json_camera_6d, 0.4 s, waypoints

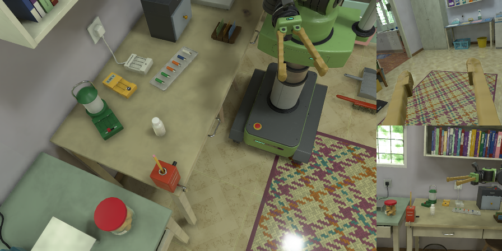R 273 -127 632, 8 91 -41, -99 12 6, 78. Camera 1674, -11 -49 -87
{"arm": {"position": [0.273, -0.127, 0.632], "rotation": [-0.104, -0.403, -0.909, -0.991, 0.118, 0.061], "gripper": 0.078}}

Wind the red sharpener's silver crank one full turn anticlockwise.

{"arm": {"position": [0.200, -0.040, 0.724], "rotation": [-0.200, -0.149, -0.968, -0.962, -0.159, 0.223], "gripper": 0.078}}
